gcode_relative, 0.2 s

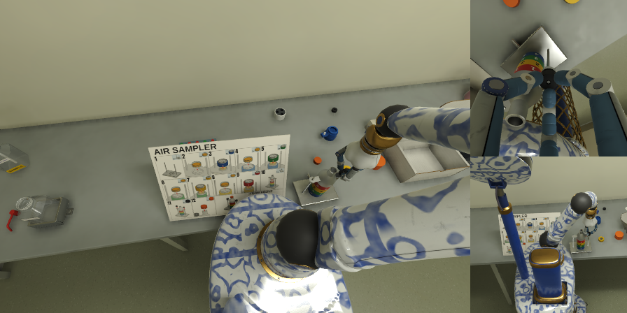R 269 -244 162, 0 0 -100, -91 -42 0, 17, tips 0 -17 146, 15 8 146, -13 9 146. Base. Head -6 60. Camera 5 144 782, 50 -5 -87, -10 -99 0

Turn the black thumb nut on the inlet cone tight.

G91 G1 X0.0 Y-0.1 Z2.7 A0.0 B0.0 C-18.5 S16.4
